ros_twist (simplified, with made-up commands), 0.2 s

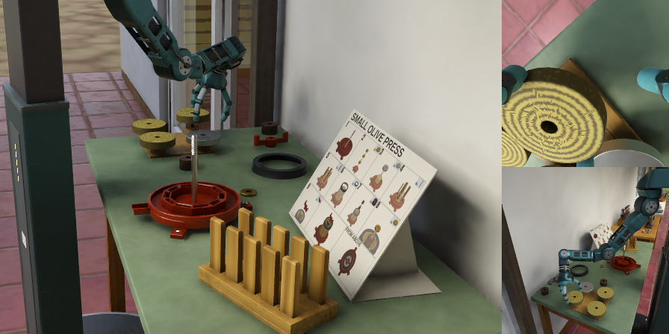R 464 286 78, -18 6 -98, 18 -98 -9, 110, tips 0 -64 153, 52 30 153, -57 33 152. Base. Camera -460 -1731 723, 45 82 -35, 88 -47 3

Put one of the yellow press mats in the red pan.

twist: {linear: {x: 0.000, y: -0.002, z: 0.089}, angular: {x: 0.00, y: 0.00, z: 0.00}}
gripper: {position: 0.095}
thumb: {thumb_x: 0.000, thumb_y: 0.000, thumb_z: 0.000}
index: {index_x: 0.000, index_y: 0.000, index_z: 0.000}
middle: {middle_x: 0.000, middle_y: 0.000, middle_z: 0.000}
cmd_vel: {linear: {x: 0.000, y: 0.000}, angular: {z: 0.00}}
